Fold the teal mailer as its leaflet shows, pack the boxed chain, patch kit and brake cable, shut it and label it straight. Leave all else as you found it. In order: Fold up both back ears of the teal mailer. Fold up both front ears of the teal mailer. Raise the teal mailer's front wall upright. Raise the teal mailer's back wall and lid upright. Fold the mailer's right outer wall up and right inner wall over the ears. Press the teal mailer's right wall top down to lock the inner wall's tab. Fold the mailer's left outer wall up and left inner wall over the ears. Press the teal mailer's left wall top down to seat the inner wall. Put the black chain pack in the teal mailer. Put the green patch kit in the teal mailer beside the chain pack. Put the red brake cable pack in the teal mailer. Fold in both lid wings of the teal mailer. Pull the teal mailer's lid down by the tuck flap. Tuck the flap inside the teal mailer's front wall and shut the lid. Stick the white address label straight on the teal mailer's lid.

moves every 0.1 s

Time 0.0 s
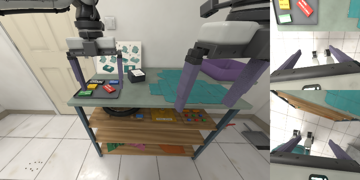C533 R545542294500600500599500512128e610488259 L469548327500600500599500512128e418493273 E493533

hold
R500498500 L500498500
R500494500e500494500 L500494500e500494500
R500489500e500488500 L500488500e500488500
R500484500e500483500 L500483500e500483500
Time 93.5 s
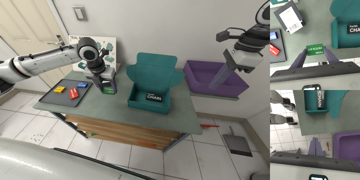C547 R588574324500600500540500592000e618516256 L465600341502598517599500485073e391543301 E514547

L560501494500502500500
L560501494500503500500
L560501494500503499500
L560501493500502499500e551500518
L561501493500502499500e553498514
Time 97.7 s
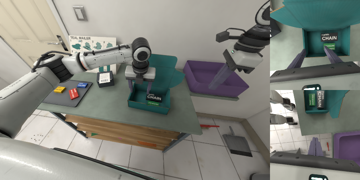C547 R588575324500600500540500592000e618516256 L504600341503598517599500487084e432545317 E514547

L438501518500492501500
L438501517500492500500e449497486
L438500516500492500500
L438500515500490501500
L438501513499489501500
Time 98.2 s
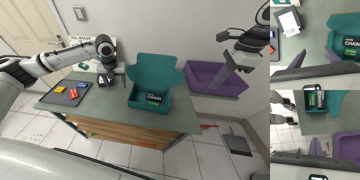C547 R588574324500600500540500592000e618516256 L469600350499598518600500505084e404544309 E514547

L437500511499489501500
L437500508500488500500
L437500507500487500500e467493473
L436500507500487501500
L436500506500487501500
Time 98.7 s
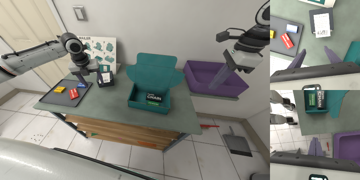C547 R588575324500600500540500592000e618516256 L433600355495599517596500528084e384542294 E514547

L436500505500487501500
L437500506500487501500
L437500506500486500500
L437502507500486500500
L440507506500488501500
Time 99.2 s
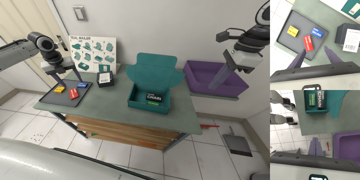C547 R588575324500600500540500592000e618516256 L397601358492599514586500552084e374540281 E514547

L456525504501491501500
L473542503501494501500
L488540501
L498528500
L501516500
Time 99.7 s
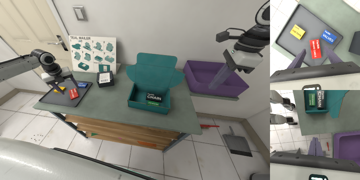C547 R588575324500600500540500592000e618516256 L387618359490598514582500558084e372543278 E514547

L501507500
L500503500
hold
hold
hold
L501506498500500500480
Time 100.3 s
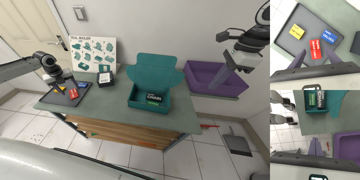C547 R588575324500600500540500592000e618516256 L387619359490598514582500558084e372543278 E514547

L502513497e500498501
L501516498
L501514500
L500509499
L500503500500501500500
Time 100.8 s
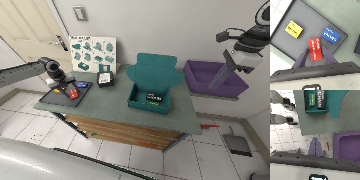C547 R588575324500600500540500592000e618516256 L388626358490598514582500558064e373544278 E514547

hold
hold
hold
hold
L500500500500500500481
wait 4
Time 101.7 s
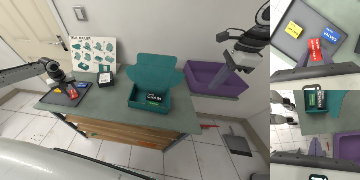C547 R588575324500600500540500592000e618516256 L387626358490598514582500557049e373544278 E514547

hold
hold
L500500500500500500495
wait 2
L500493500
L500481500
L501465500
L502450500
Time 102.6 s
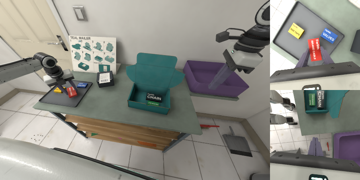C547 R588575324500600500540500592000e618516256 L388618358490598515582500557048e372542277 E514547

L515449498500503500500
L536461496499507500500
L552477496499510500500
L560491496500513500500
L564498495500514500500
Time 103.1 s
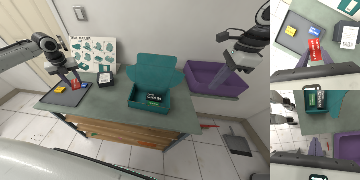C547 R588575324500600500540500592000e618516256 L409600356492598516590500544048e375541282 E514547

L565500494499513499500e517503524
L565501494499513499500e520501526
L564501494500513500500
L564500494500513500500
L565500495500513499500
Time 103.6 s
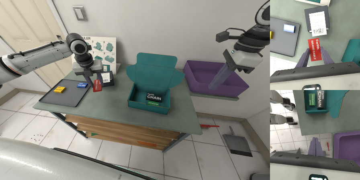C547 R588574324500600500540500592000e618516256 L445600353495598517598501520048e388543298 E514547

L564500495500514499500
L564500494500514499500
L564501494500513499500e543500525
L564502494500513500500
L564501494501513499500
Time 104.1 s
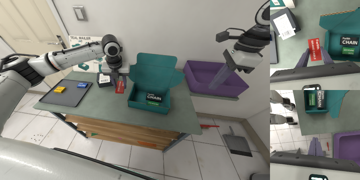C547 R588575324500600500540500592000e618516256 L481600350500599517600501494048e411545312 E514547

L562502494501513499500
L553502496500511499500
L540501497500508499500
L525500498500505499500
L510500499
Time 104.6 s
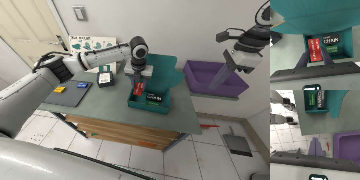C547 R588575324500600500540500592000e618516256 L507601348504599517597500476048e432546317 E514547

hold
hold
hold
L500509499e499500500
L501520499
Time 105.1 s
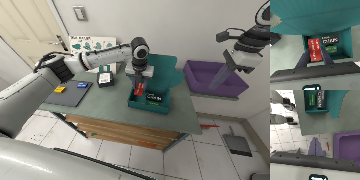C547 R588575324500600500540500592000e618516256 L507603347504599517597500476048e432546317 E514547

L502531499
L502539499
L502538499
L501534498
L501525499501500500500
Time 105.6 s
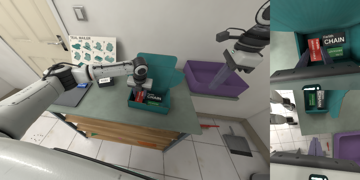C547 R588574324500600500540500592000e618516256 L508622347504599516597500476048e433555316 E514547

L500516500
L499507500
hold
L500500500
hold
R500500500500500500530 L500500500500500500511
hold
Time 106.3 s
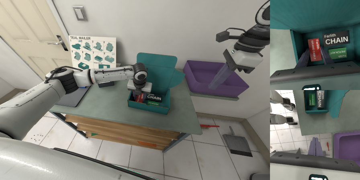C547 R588574324500600500540500592000e618516256 L508626347504598517597500476048e433557315 E514547

hold
hold
hold
hold
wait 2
L500498500
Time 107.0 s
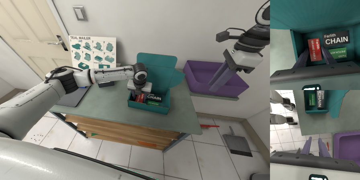C547 R588574324500600500540500592030e618516256 L508626347504598517597500476059e433557315 E514547

R498500502 L500489500
R496499505500499500500 L500477500
R494498508 L500462500e500479505
R493498510500498500500 L500451500
R492498512499498500500 L498445502499505501500
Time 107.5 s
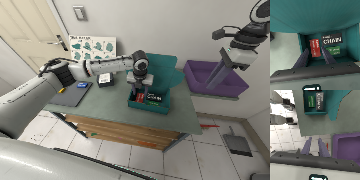C547 R585574327500600500539500592030e615515259 L508610347504598518597500476059e432549317 E514547

R489497514499498500500 L495446503498511502500
R487497516500497500500 L491455506497518502500
R487496518500497500500 L487466508496525503500
R486496520500497500500 L486474508496528504500
R485496521500497500500 L485477509497528504500
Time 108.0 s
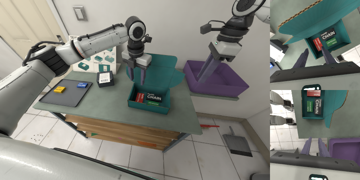C547 R578572336500600498534502594030e606515268 L503587350505599510581502442059e431538318 E514547

R486496520500497500500 L485478509497528503500
R486496519500496500500 L486478508496528503500e499484499
R486497520500496500500 L486479510497528504500e504481500
R486496520500497500500 L488480512497529504500e504478498
R487496517500498500500 L491483516497529503500e509479498
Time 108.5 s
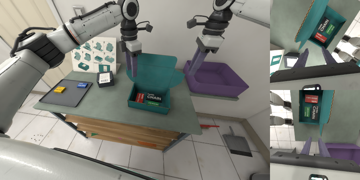C547 R570570348499600497528503596030e591515278 L495575355502600501539501408059e431528318 E514547

R489497515500498500500 L493485520498528502500
R491498513500498500500 L497489525499528501500
R493498511500498500500 L500492529499528500500
R495499508 L501494526499524500500
R496499505500499500500 L501496520500519501500
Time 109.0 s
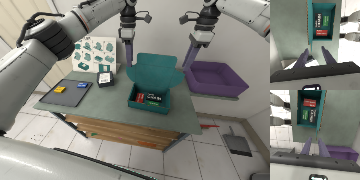C547 R566569354499600496524504597030e578516284 L493569369500600496488496401059e445522317 E514547

R498499503 L501497513501512501500
L500498507501506500500
hold
hold
hold
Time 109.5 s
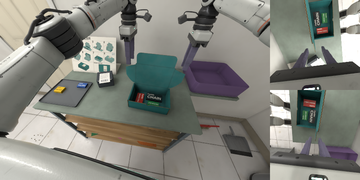C547 R565568355499600496524504597030e576516284 L493568372499600497476497403059e451521316 E514547

R500509501 L500510501499500500471
R499519502499500500500 L499520502498500500500
R499526503498500501500 L499526503498500501500
R498528503498500501500 L499528503
R498526502498500500500 L500526502499500500500
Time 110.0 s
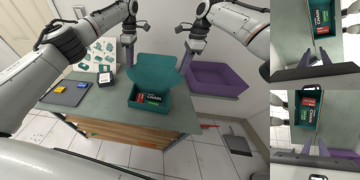C547 R565579356498600494524506597030e575521286 L493579373499600494476494403031e451526317 E514547

R498521502 L499521502498500500500
R499512501499500500500 L499512502
hold
hold
hold
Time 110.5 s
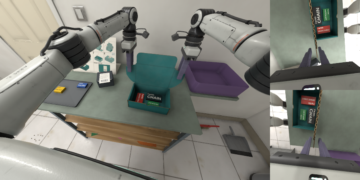C547 R564585356498600492524508597030e573525287 L492585374499600493476492403030e453529317 E514547

R501500501501500500470 L500500500500500500470
hold
hold
hold
hold
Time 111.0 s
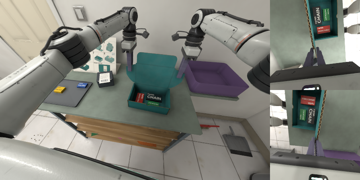C547 R564585357498600493524507597002e574525287 L492585374498600493476492403003e453529317 E514547

hold
hold
hold
R498500496501508500500e513494497 L499499496501492500500
R497500493502516499500e524491492 L499499493502484500500e476500504
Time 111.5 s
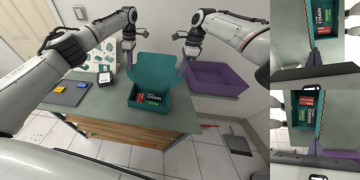C547 R564584356499600494532506595002e576523286 L492584373499600494484494401002e450529317 E514547

R497500492502518499500 L499499492503481500500
R497500492501518499500 L500499492502481500500
R497500493500519499500 L501500493501482500500
R496500494500519499500 L501500494500481501500
R496500495500519500500 L502499493500481501500
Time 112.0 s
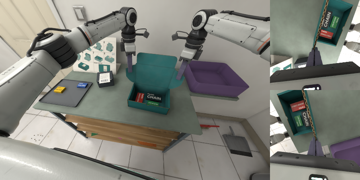C547 R562585352499600497563502578002e586521282 L492584369499600498520498402002e441530318 E514547

R495500495500519500500 L502499493500481500500
R495500495501519499500 L502500493501481500500
R494500495502519499500 L502500493502482500500
R494500495502518500500e507494495 L503500492502482500500
R494500495502518500500 L503500492502481499500
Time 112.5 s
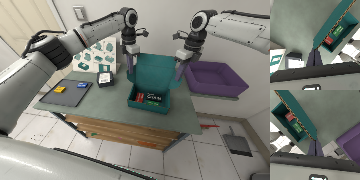C547 R560584349500600501586500550002e590519280 L493584365500600501553501415002e436531318 E514547

R494500495502519500500 L503500493502481499500e493498500
R494501496502519500500 L504500493502482499500
R494501495504518500500 L504501493503482498500
R494502494505518500500 L504502492504482497500
R493502494506517500500 L503502491505482497500
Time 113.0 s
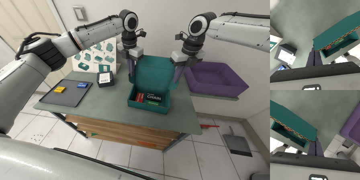C547 R556586346502600508598497517002e594517277 L495585361502600508579503439002e431533318 E514547

R493503494507517500500 L503502491506483497500
R493504494508517501500 L503503491506484496500
R493504493509516501500e510492491 L503504491507484495500
R493505493510516501500 L503504490508484495500
R494505493511516501500 L503505490508485494500
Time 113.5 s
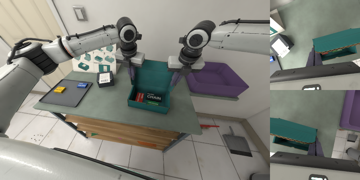C547 R552588342506597524599498485002e600514273 L496588356506597525594503467002e423535316 E514547

R495507492512513500500 L502507490510487494500
R495509491515509499500 L500509489513490494500
R496511489517506498500e505499495 L498511488515495494500e481507494
R497513489517503497500e505499495 L497512489516498495500
R498514489517501496500 L497513489516499496500
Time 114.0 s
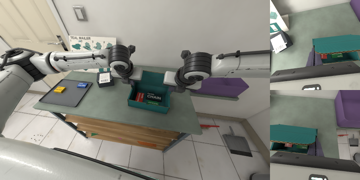C547 R550593337513584552597502474002e604512269 L496593350513584553598498479002e413540313 E514547

R499514490517501495500 L497514490517499496500
R499514492517501496500 L497513492516499496500
R499513494515501497500 L498512493514499497500
R499507496509501498500 L499507496508500498500
R500502499 L500501499502500499500
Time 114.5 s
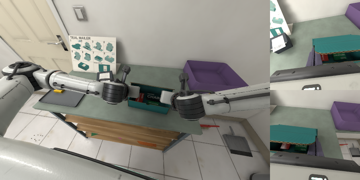C547 R549599333517568571597503474002e603518272 L495599346518568571598498478002e410549311 E514547

L500499501
hold
hold
hold
L500499500500500500514
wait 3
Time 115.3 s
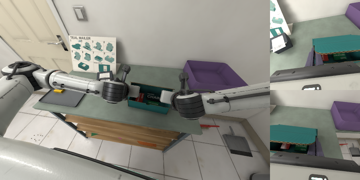C547 R549599333517569570597503474002e603518272 L495599346518568571598498478015e409548311 E514547

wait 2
L500501500
hold
L499497496499500501500
L497489489496500501500e500490501
L493483483492500502500e496482501
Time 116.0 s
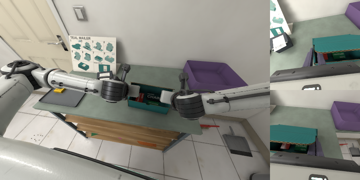C547 R549599333517569571597502474002e603518272 L495596344517570569598498478016e409547311 E514547

L485480481489500503500
L479478488487500503500
L474477501486499504500
L481471510487500503500
L496462513491500502500
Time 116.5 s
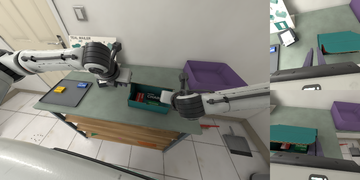C547 R549599333517569571597503474002e603518272 L484583341513585551598498479016e401536308 E514547

L515463507493501500500
L533473495494503498500
L542483486495505495500
L546490482496505494500e529494511
L543495481497505494500e528496509
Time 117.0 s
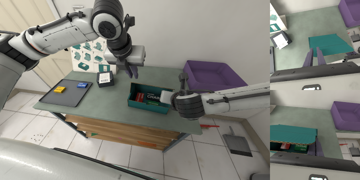C547 R549599333517569571597502474002e603518272 L502569337521589540596490473016e416529314 E514547

L534500481497504495500e521499506
L521506482498503496500
L507510485
L500510491
L499505496
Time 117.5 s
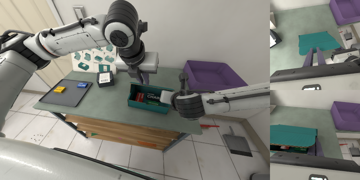C547 R549599333517569571597503474002e603518272 L512572329527589537594484469016e421530316 E514547

hold
hold
R500500500500500500514
hold
L500501500
hold
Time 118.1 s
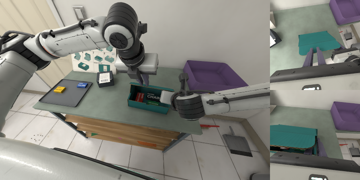C547 R549599333517568571597502474016e603518272 L511572329527589537594484469016e421530316 E514547

R500500500
hold
R500499499
R498492491497500501500
R497484483493500502500e504482491
R504480478490500502500
R511481476487500503500
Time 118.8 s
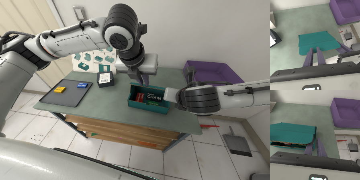C547 R550592325515577562597502474016e606513268 L511573329527589537594484469016e421531316 E514547

R518488481488500503500
R523493489490500503500 L500501499499499500500
R519491500492498504500 L498508495495497500500
R513486510494496506500 L497515491491496499500
R511481520493494509500 L496520489489494497500
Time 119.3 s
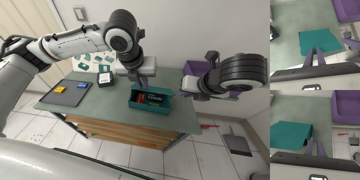C547 R559585324505587549597507478016e617510253 L511577326527592530595480475016e421533316 E514547

R509481527492493512500 L496522489488493497500
R501490534491494513500 L496523490487493497500
R491502540489496512500e484506526 L496524491487493496500
R484509543488497510500 L496524493488493495500
R483512543488498509500 L496523494489493494500
